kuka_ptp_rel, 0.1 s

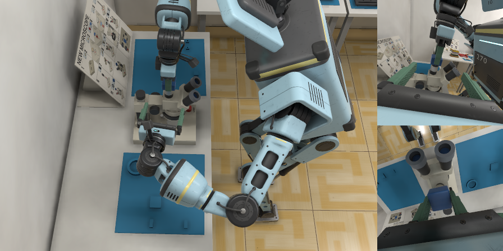R joints 138 4 -99 92 -70 82 -92, 440 53 285, 3 0 -100, 6 100 0, 45. L joints 67 56 -37 101 -32 72 -75, 451 187 307, -17 -98 -8, -98 17 -1, 110. Torso joints 411. Base. Camera 370 1084 1585, 0 -55 -84, -100 -1 1

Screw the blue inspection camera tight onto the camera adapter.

R: PTP_REL {A1 0.71, A2 0.13, A3 -0.81, A4 0.17, A5 0.81, A6 -1.04, A7 11.11}
R: GRIP(35.2)
L: PTP_REL {A1 0.09, A2 -0.06, A3 -0.04, A4 -0.03, A5 -0.04, A6 -0.01, A7 0.06}
